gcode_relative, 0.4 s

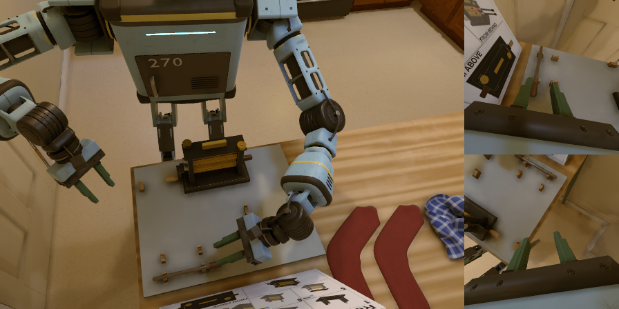R 437 -225 178, 26 33 -91, 78 -63 0, 44. L 592 54 76, 8 -84 -53, -100 -10 0, 34. Base. Camera 867 11 872, -59 11 -80, 13 99 4

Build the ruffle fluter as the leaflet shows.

T2 G91 G1 X8.7 Y-5.3 Z-3.8 A-0.2 B0.4 C0.1 S33.7
